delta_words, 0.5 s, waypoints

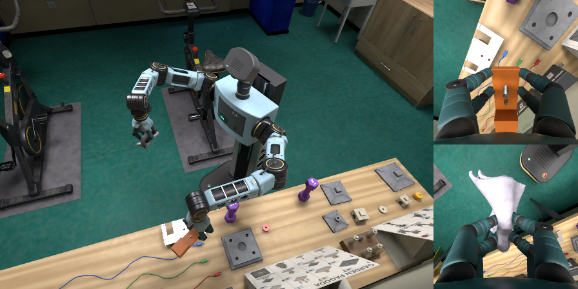R -288 924 768, 0 100 0, 97 0 -23, 7, tips 17 -11 130, 19 11 130, -19 9 131, -19 -13 131. L -30 983 363, -1 100 1, 74 1 -67, 38, tips 19 27 130, 19 -28 131, -19 -27 131, -19 28 131. Base. Camera 1206, 3 78 62, 100 -4 0

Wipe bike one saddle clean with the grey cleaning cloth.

R up 1 away 1 tipaway 0 close 7t502523487i500466478m500466476r500534478 L right 1 up 2 away 1 tipaway 0 close 14t500481494i500533486m500533486r500466486 B510479317
